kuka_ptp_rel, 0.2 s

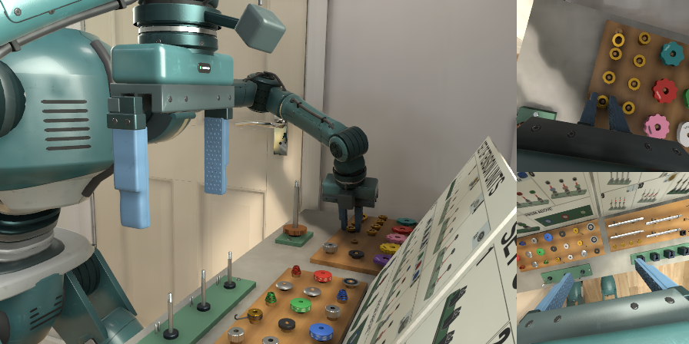R joints 89 43 -62 115 -78 115 -105, 379 -174 235, 0 0 -100, 0 -100 0, 110. L joints 101 75 -119 107 68 -84 -55, 398 473 27, -1 39 -92, 100 0 -1, 19. Torso joints 323. Base. Camera 589 -485 326, -40 90 -19, 91 41 2

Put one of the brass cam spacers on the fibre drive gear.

R: PTP_REL {A1 0.00, A2 0.05, A3 0.02, A4 0.07, A5 0.03, A6 -0.01, A7 0.02}
L: PTP_REL {A1 1.49, A2 0.91, A3 1.16, A4 1.17, A5 0.71, A6 -2.40, A7 -0.73}
L: GRIP(8.9)
